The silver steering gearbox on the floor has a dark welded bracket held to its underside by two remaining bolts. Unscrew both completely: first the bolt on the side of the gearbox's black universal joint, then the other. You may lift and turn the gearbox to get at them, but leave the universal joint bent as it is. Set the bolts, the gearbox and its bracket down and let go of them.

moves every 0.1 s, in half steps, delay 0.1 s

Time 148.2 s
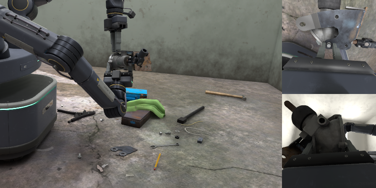C517 R484548555499426567403515516077e445536476 L479541550512597478556476421014e427456621

hold
L498498500500492502500
L498498500496456510500
L500498500490418518500
L498498500487400522500e494486482
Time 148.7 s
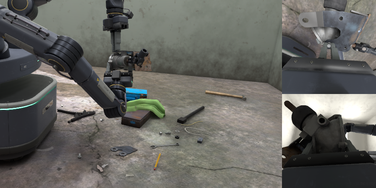C517 R484549555499426567402515516077e445536476 L479541550512597478573477436011e427455620

L498498500487398524500
L498498500487396524500
L498498500489398524500
L498498500487394524500
L498498500487394524500
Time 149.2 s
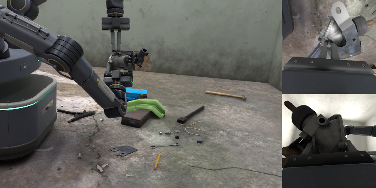C517 R484549555499426567403516516077e445536476 L479541550511597478596495527011e424450615

L498498500487396524500
L496498500489398524500
L496500500487398524500
L496498500487396524500
L496498500487398524500
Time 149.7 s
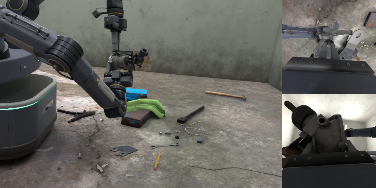C517 R484549555499426567403516516077e445537477 L479541550512597478530518594011e421445607

L496498498487398524500
L496500498487396524500e495492474
L496498498487398524500
L496498498487394524500
L496498498487398524500
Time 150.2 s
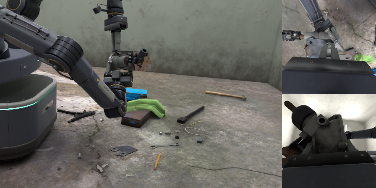C517 R484548555499426567403516516077e445537477 L479541551512597478436524573011e418441600

L496498498487396524500
L496498498487396524500
L498498496487396524500
L498500498487398524500
L498498498487396522500
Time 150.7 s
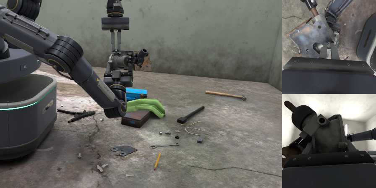C517 R484548554499426567403516516077e445537477 L479541551512597478401510494011e414439591

L498498498487396522500e491498470
L498498498487396522500
L498498498489402522500
L498498498494438514500
hold
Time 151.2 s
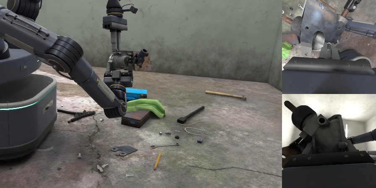C517 R484548554499426567402516516077e445537476 L479541550512597479453486413011e411438582

hold
hold
L500498498500500498510
hold
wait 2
L498500502500502500500
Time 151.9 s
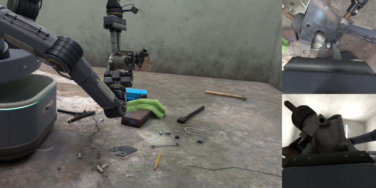C517 R484549555499426567402515516077e445537476 L479541550512597479457486411021e411438581

hold
L500498502502524494500
L500498500506564486500
L498498500511594478500
L498496500513604476500
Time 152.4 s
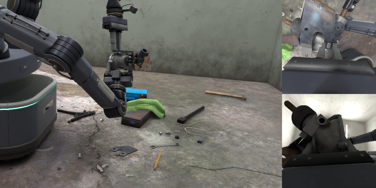C517 R484548555499426567403515516077e445536476 L479541550512597478438490422021e412438583

L498496500513606476500
L500498500513604476500
L500498500511604476500
L498498500511602476500
L498498500513602476500
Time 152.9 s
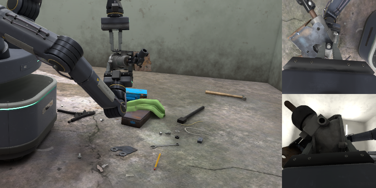C517 R484548555499426567403515516077e445536476 L479541550512597478401514509021e415439592

L498498500513606476500
L498498500513604478500
L498498500513606476500
L500498500513604476500
L500498500513604476500
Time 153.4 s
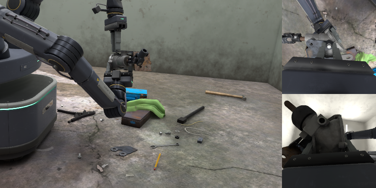C517 R484548555499426567403515516077e445536476 L479541550511597478457525587021e418441600

L498498500513604476500
L498498500511602476500
L498498500511602478500
L498500500513602478500
L500498500513604476500
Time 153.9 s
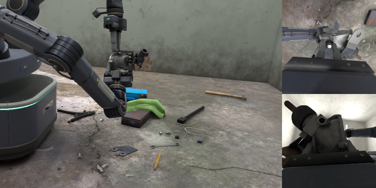C517 R484548555499426567403515516077e445536476 L479541550511597478552513584021e421445608

L500498500513604474500
L498498500513602476500
L498498500513604476500
L500498500511604476500e517526528
L498498500513604476500
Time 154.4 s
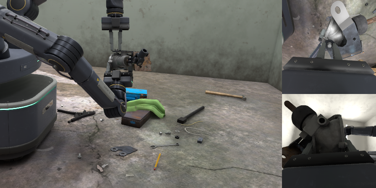C517 R484548555499426567403515516077e445536476 L479541550511597479599489504021e424449614

L498498500513604476500
L498498500513604476500
L500498500509580480500
L500498500504538490500
hold
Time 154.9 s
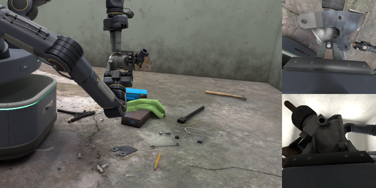C517 R484549555499426567403515516077e445536476 L479541550512597478560476423021e427455620

hold
L498498500500500500479
hold
hold
hold
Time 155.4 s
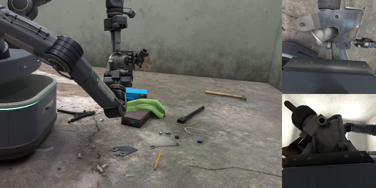C517 R484548555499426567402515516077e445536476 L479541550512597479555476420012e427455621

hold
hold
L498498500498492502500
L498498500494456510500
L498498498492418518500
L498498498489402522500
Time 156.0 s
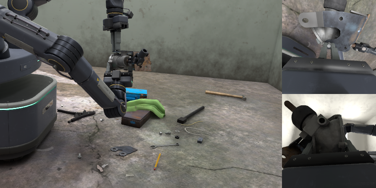C517 R484549555499426568402515516077e445536476 L479541551512597478573477436011e426454620

L498498500487398524500e494486482
L498498500487396524500
L498498500487394524500
L498498500487396524500
L498498500487398524500
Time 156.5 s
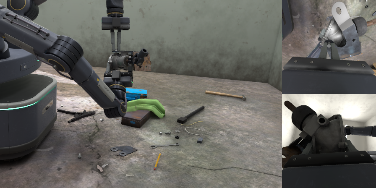C517 R484549555499426567403516516077e445536476 L479541550511597479596495527011e424449614

L498498500487394524500
L496498500487398522500
L496498500487398524500
L496498500487396524500
L496498498489396524500
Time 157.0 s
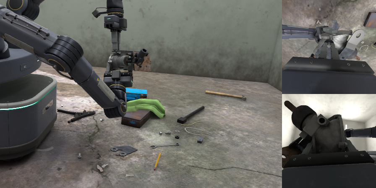C517 R484549555499426567403516516077e445536477 L479541551511597478530518594011e420444607

L496498498487396524500
L496500498487396524500
L496498498487398524500e495494478
L496498498487398524500
L496498498487396524500
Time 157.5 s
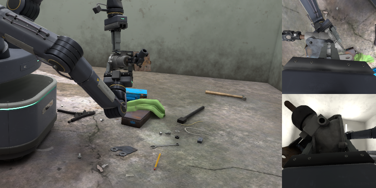C517 R484548554499426567403516516077e445537477 L479541551512597478436524573011e417441599

L496498498487396524500
L496498498487396524500
L498498498487396524500
L498498498487394524500
L498498498487396522500
